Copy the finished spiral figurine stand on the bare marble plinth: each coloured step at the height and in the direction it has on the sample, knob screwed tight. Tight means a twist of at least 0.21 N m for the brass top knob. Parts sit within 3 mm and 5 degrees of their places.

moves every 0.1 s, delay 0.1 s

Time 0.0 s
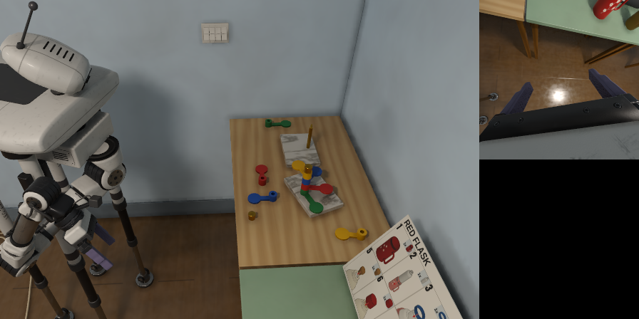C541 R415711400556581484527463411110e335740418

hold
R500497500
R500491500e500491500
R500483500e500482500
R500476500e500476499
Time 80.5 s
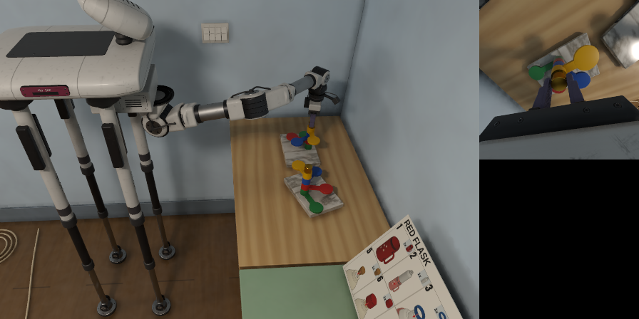C541 R579742593500600501471501404028e512678532

R500499500499555500500
R500499499499555500500
R500499500499555500500
R500499500499555500500
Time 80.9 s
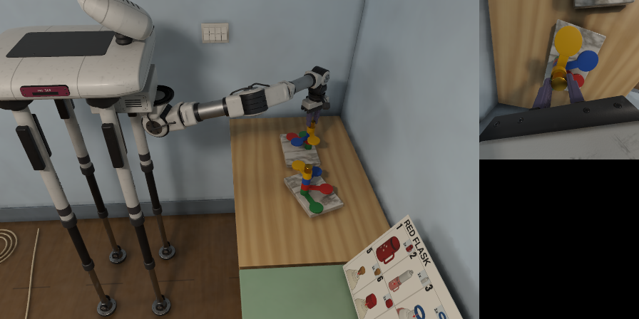C541 R579742593500600501411500454028e511675533

R500499500499555499500e497489507
R500499500499552499500
R500499499499533499500
hold
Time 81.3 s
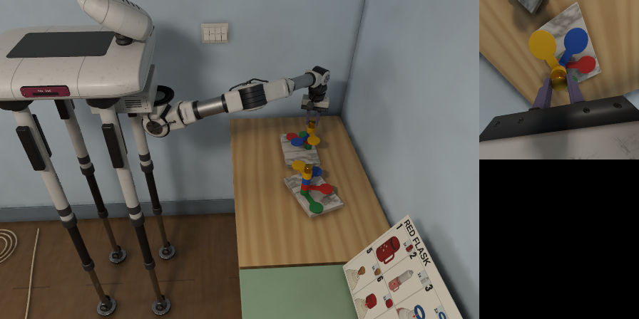C541 R579742593500600500405500530028e510672536

R500499499500502499500
hold
hold
R500499500499500500511
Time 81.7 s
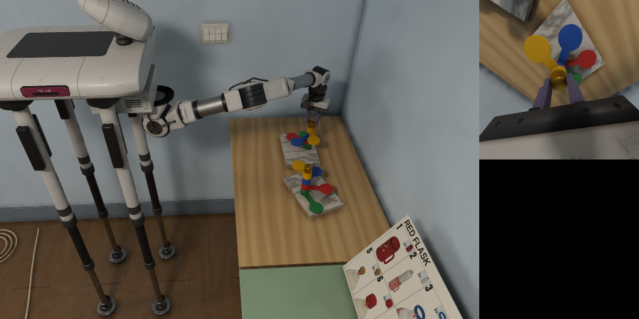C541 R579742593500600500409499540028e510671536

hold
hold
hold
hold
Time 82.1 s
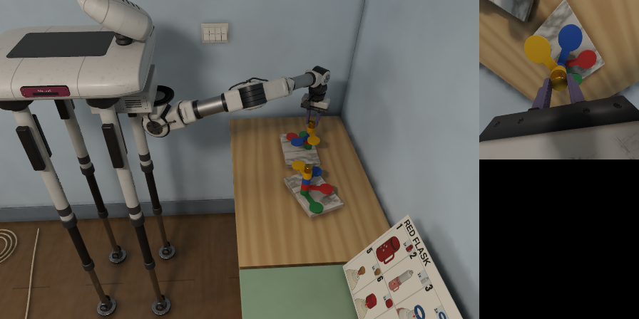C541 R579742593499600500409500541037e510671536

R500501500
R500501500500496500500
R500500500500478500500
R500500500500458500500
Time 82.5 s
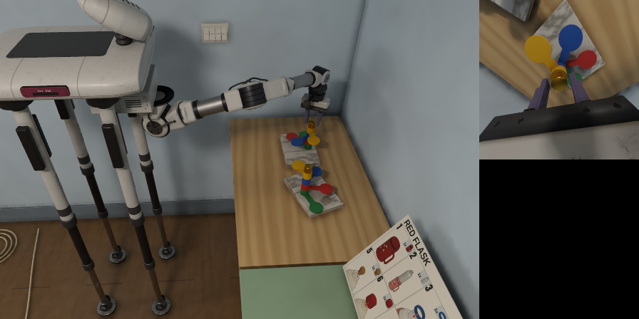C541 R579742593500600500408500539039e510671536

R500500500501447501500
R501501500501445501500
R501500500500445501500
R500500500500445501500
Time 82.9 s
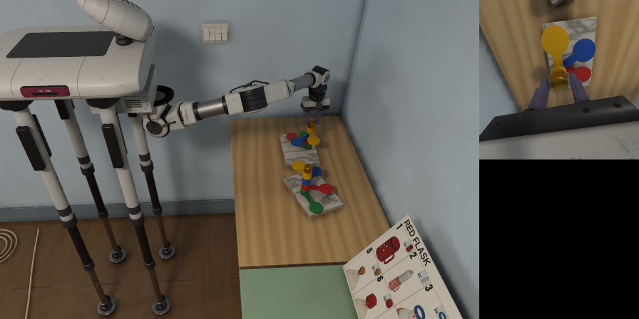C541 R579742593500600500404500471039e511674534

R500500500501445500500
R500500500501445501500
R500500500500445501500
R500500501500446501500
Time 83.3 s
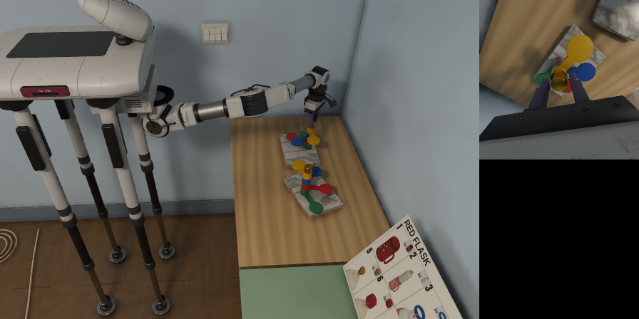C541 R579742593500600500454500411039e512677533

R499500500501446500500
R500501499501445500500
R500500500500445501500
R500500501500445501500
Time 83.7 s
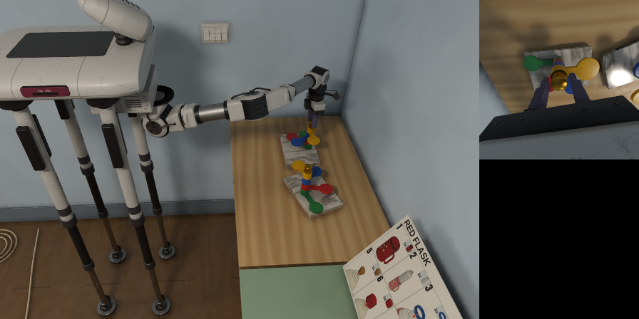C541 R579742593500600500530500405039e512680532

R500500501500445501500
R500500499500445501500
R500500500501445501500
R500500500501445501500
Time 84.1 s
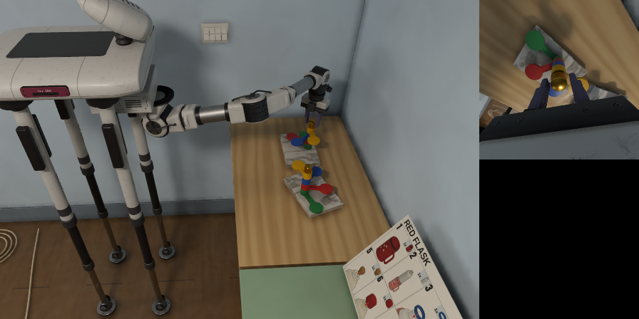C541 R579742593500600499593500464039e513683532

R500500500500445501500
R500500500500446501500
R500500500501446501500
R500500500501445501500
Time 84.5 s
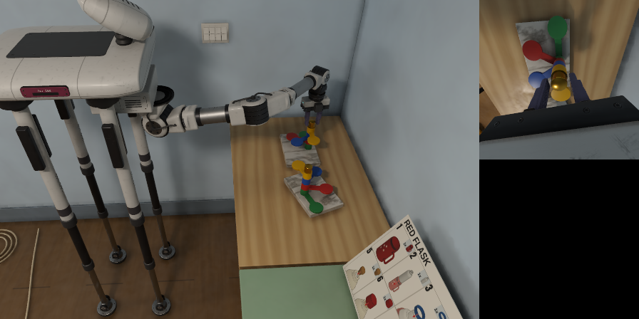C541 R579742593500600499595500532039e513684532

R500500500500445501500
R500501500500445501500
R500500500500445501500
R500500500501449501500
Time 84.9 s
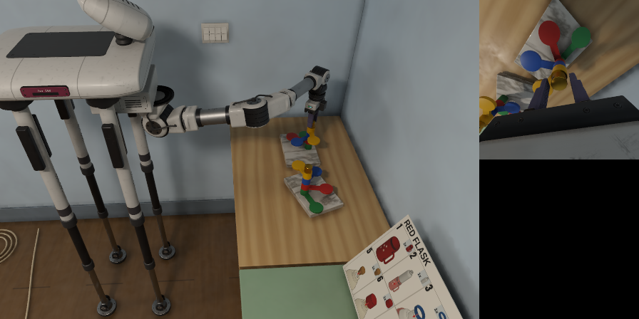C541 R579742593500600500543501590039e514686531

R500500500501467500500
R500500500500487500500
hold
R500500500500500500460
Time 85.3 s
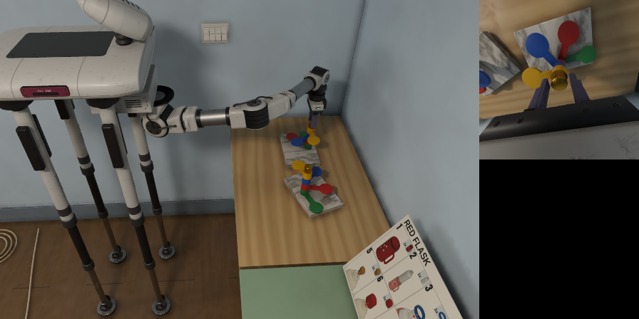C541 R579742593500600500495500600039e514687531

hold
hold
hold
hold
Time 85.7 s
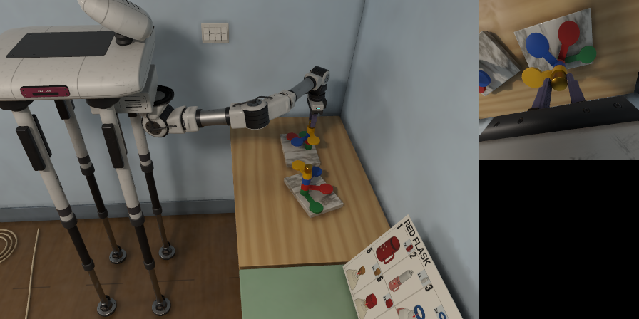C541 R579742593500600500495500600029e514687531

hold
R500500500500504500500
R500500500499523500500
R500500500499543499500
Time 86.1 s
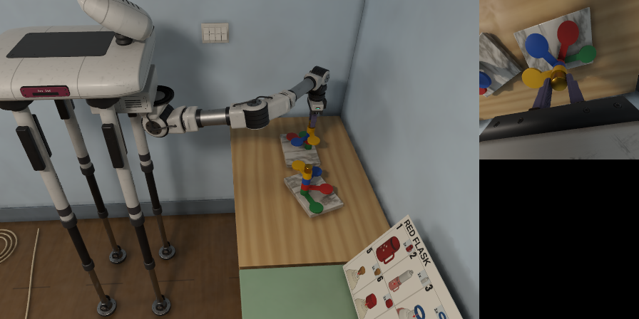C541 R579742593500600500500500600028e514687531

R500500500499553499500
R500500500499554499500
R500500500499554499500
R500500500499555499500e499492502
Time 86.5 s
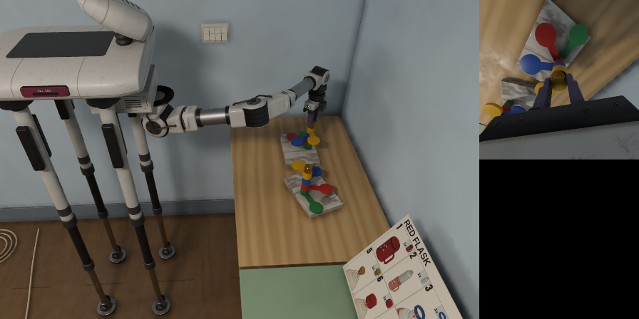C541 R579742593500600500568500573028e514686531

R500500500500555499500
R500500500500555499500
R500500500500555499500
R500500500499555499500
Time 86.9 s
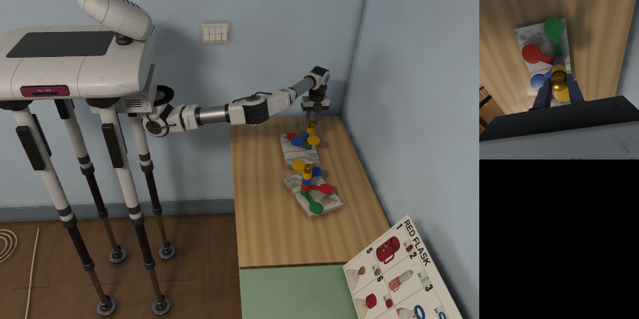C541 R579742593499600500600501492028e513683532

R500500500499555498500
R501500500499555498500
R501500500499555498500
R501500500498555498500
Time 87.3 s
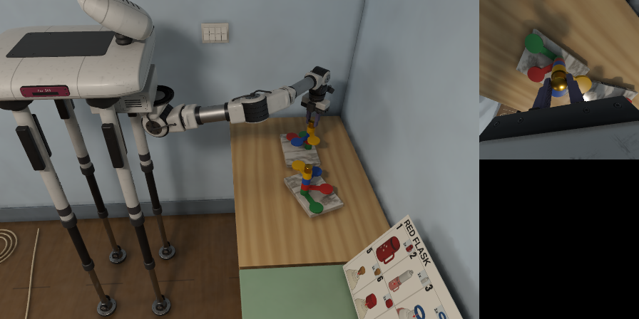C541 R579742593499600501571501430028e513682532

R500500500498555498500
R500500500498555498500
R500500500499555499500
R500500500499555499500
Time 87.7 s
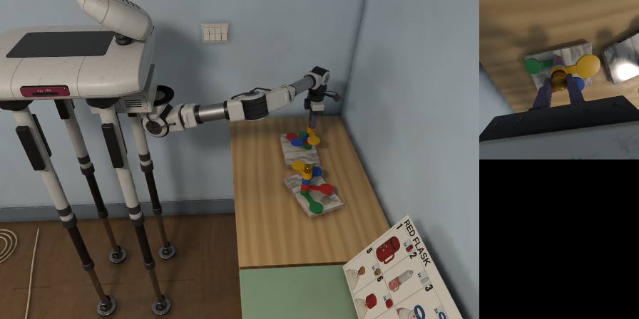C541 R579742593500600501500501400028e512679532

R500500500498555500500
R500500500499555500500
R500500500499555500500
R500500500499555500500
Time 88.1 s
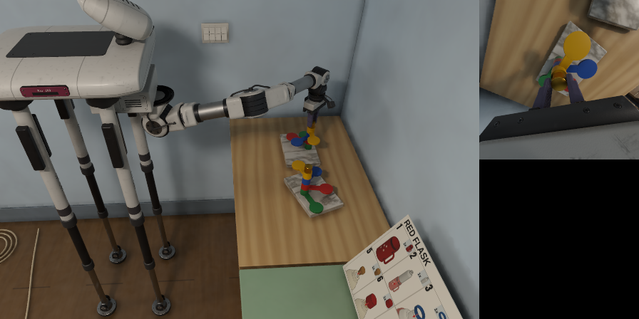C541 R579742593500600501428500430028e512677533

R500500500499555500500
R500500500499555499500
R500500500499554499500e498490506
R500500500499551499500
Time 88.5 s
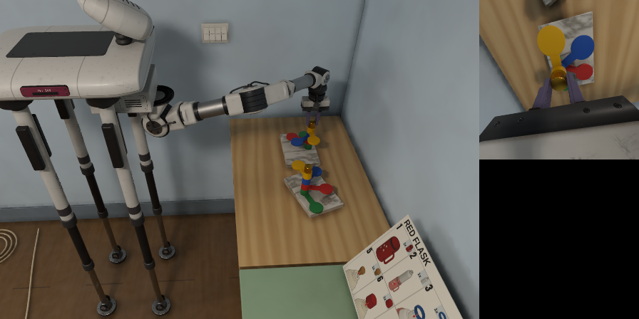C541 R579742593500600500401500512028e511673535

R500500500499533499500
hold
R501500500500502499500
hold
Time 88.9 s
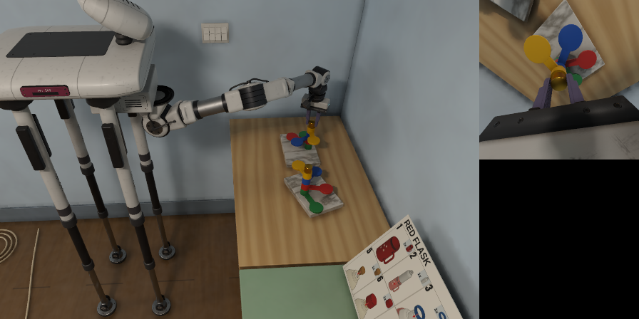C541 R579742593499600500408499540028e511672536

R500500500500500499511
hold
hold
hold
R501500499500496500500
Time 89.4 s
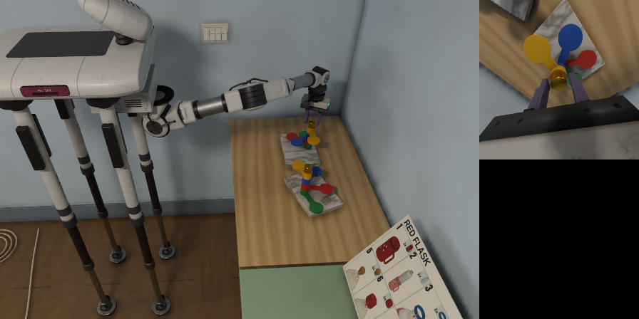C541 R579742593500600500408500540039e510672535

R501500500500478500500
R500500500500458501500
R500500500500447501500
R500500500500445501500
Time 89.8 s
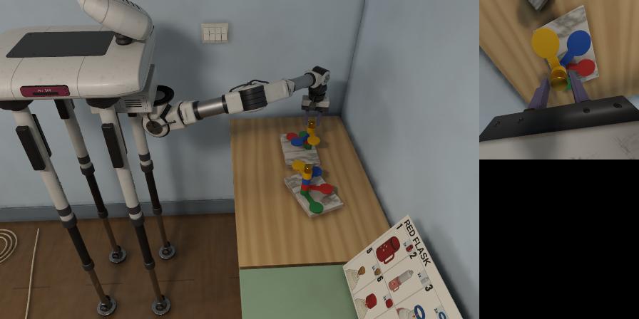C541 R579742593500600500400500501039e511673535

R500500500500445500500
R500500500501445500500
R500500500501445501500
R500501500500445501500
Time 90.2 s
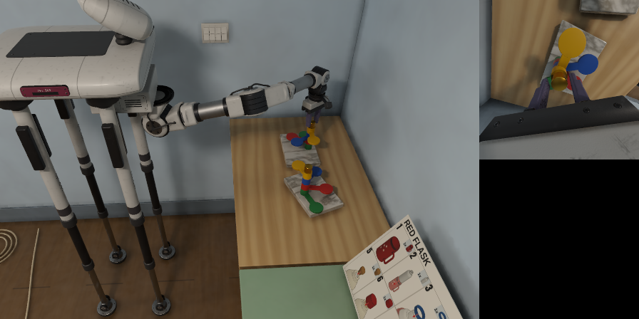C541 R579742593500600500430500429039e512676533

R500500500500445501500
R500500500500445501500
R500500500501445501500
R500500500501445501500
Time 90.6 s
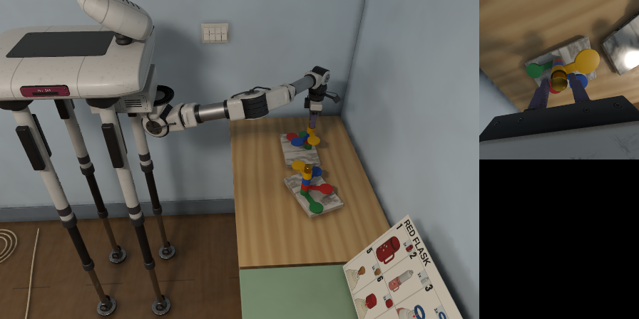C541 R579742593500600499502499400039e512679533

R500500500501445500500
R500500500500445500500
R500500500500445501500
R500500500500445501500
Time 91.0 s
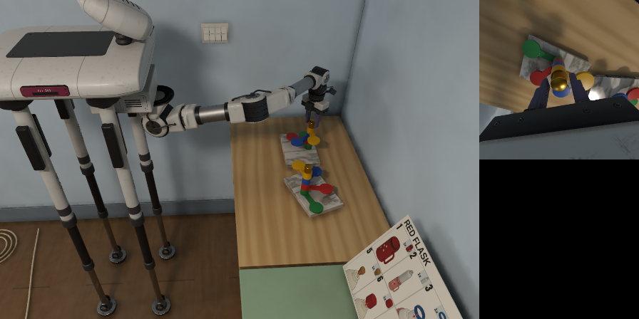C541 R579742593500600500579500439039e513682532

R500500500501445501500
R500500500500445501500
R500500500500445501500
R500501501500445501500
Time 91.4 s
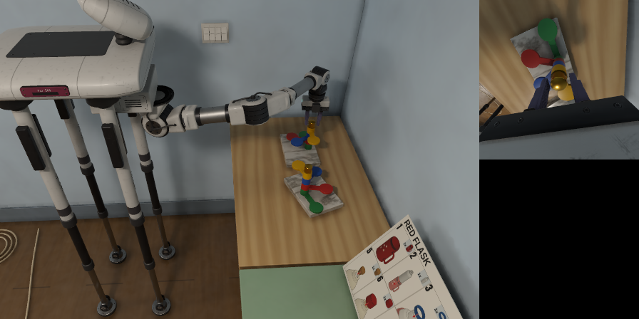C541 R579742593500600499600500504039e513683531

R500500500501445501500
R500500500501445501500
R500500499500445501500
R500501500500445501500
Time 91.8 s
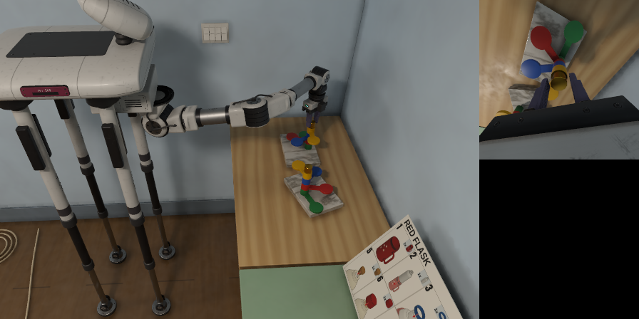C541 R579742593500600500567500575039e514685531

R500500501501445501500
R500500500501445501500
R500500500500445501500
R500500500500448500500
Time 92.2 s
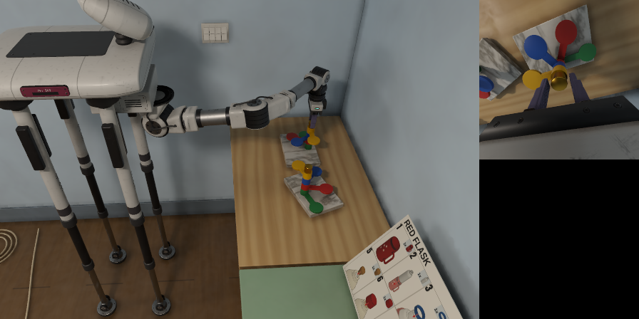C541 R579742593500600500493500600039e514687531

R500500501500467500500
R500500500500487500500
hold
hold
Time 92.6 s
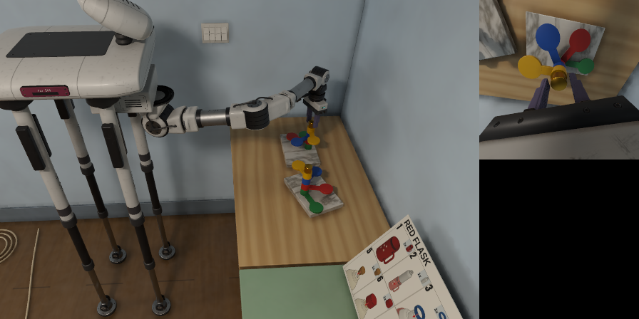C541 R579742593500600500455500589039e514688531

R500500500500501500492
hold
hold
hold
R500500499500500500492
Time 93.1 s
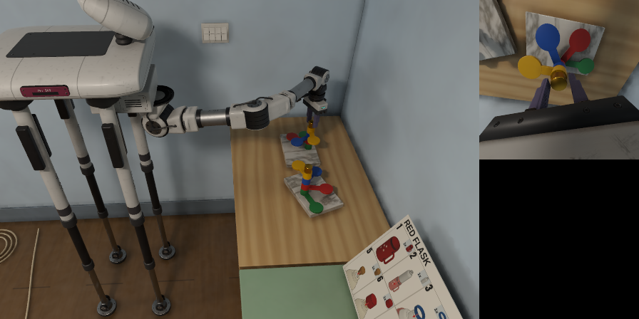C541 R579742593500600500455500589031e514688531

hold
R500500500500503500500
R500500500500522500500
R500500500500542500492
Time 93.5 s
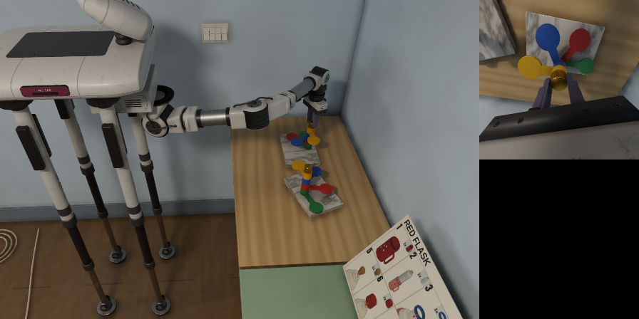C541 R579742593500600500457500590029e514688531

R500500500500552499500
R500500500499553499500
R500500500499554499500
R500500500499554499500
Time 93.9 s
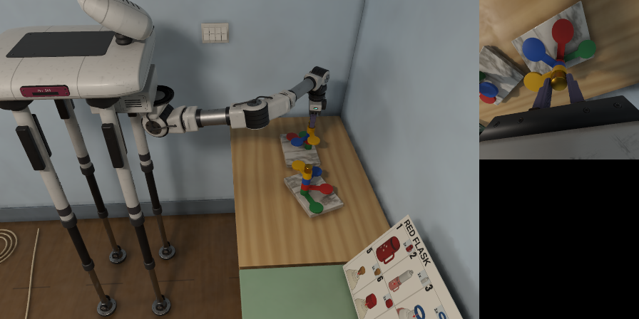C541 R579742593500600500532500595028e514686531

R500500500499554499500
R500500500500554499500e500492502
R500500500500554499500
R500500500500554499500
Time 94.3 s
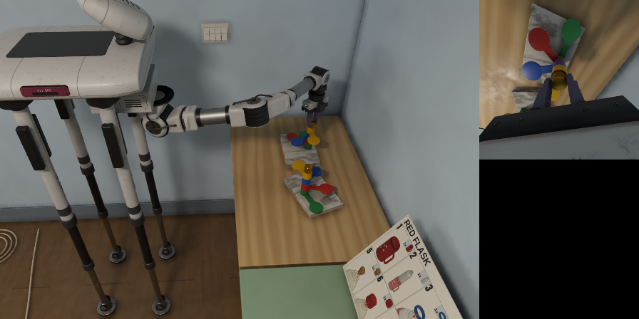C541 R579742593500600500589500545028e513684531

R500500500500554499500
R500500500499554499500
R500500500499554498500
R501500500499554498500
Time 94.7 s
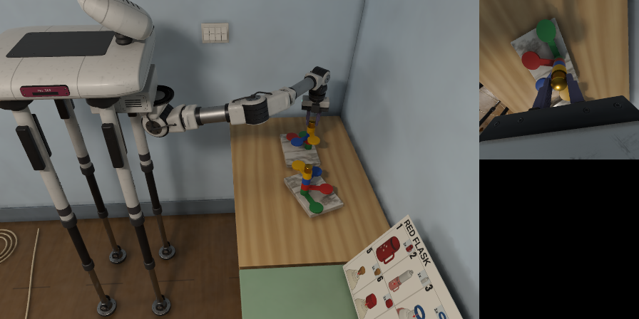C541 R579742593499600500595501469028e513682532

R501500500499554498500
R501500500499554498500
R501500500499554498500
R501500500499554499500
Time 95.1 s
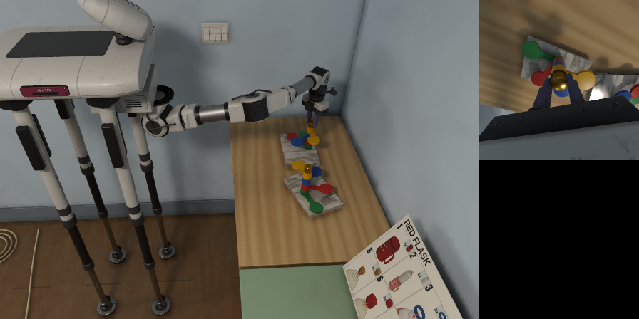C541 R579742593499600500554501416028e513681532

R501500500499554499500
R501500500499555499500
R501500500498555499500
R501500500498554499500
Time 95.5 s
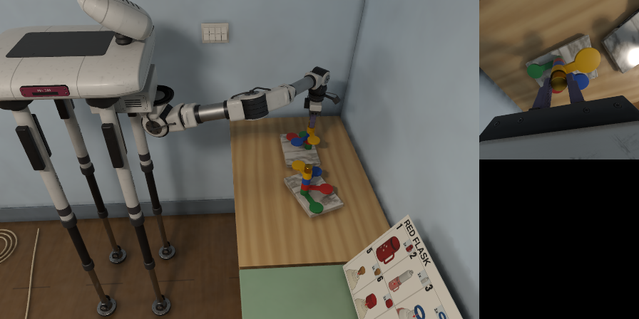C541 R579742593499600501478501402028e512679532

R501500500499554499500
R501500500499552499500
R501500500499541499500
R501500500499529499500
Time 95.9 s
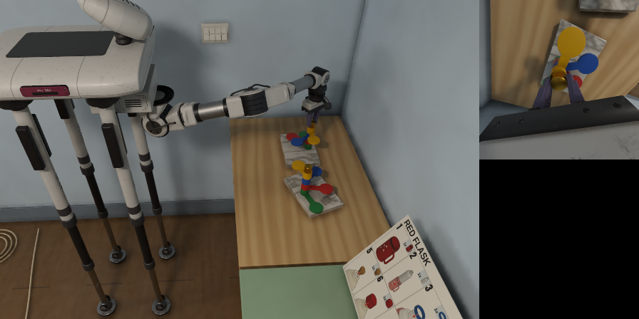C541 R579743593500600500416500445028e512676533

R501500500500523500500
R501500500500522500500
R501500500500523499500
R500500500500521499500
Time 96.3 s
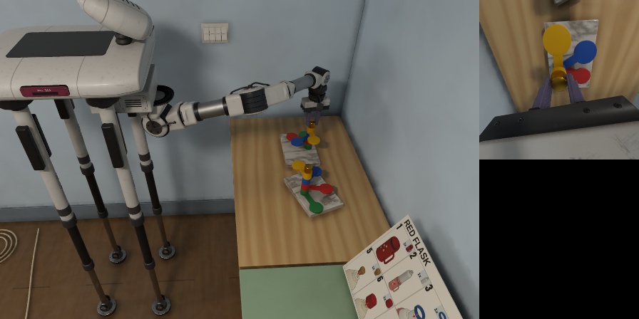C541 R579743593499600500402499479029e511675534

R501500500500514499500
hold
hold
R500500500500501500540
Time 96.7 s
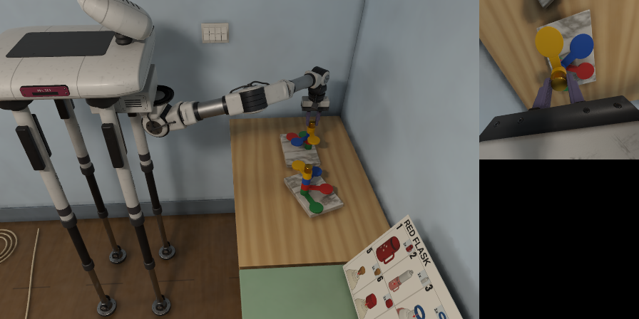C541 R579743593500600500400500499028e511674534

R500500500500501500540
R500500500500501500540
R500500500500500500531
hold
